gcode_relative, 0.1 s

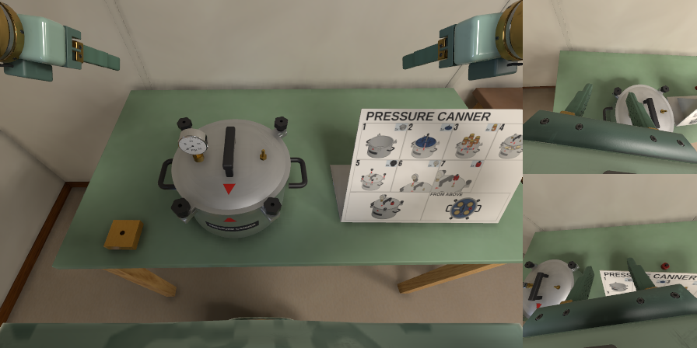R 505 -272 398, 71 16 -68, 22 -97 1, 60. L 505 274 396, 71 -18 -68, -25 -97 0, 62. Base. Head 0 56. Camera 130 0 620, 56 0 -83, 0 -100 0

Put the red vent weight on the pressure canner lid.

M100 (base) 2.3 -20.2 3.1
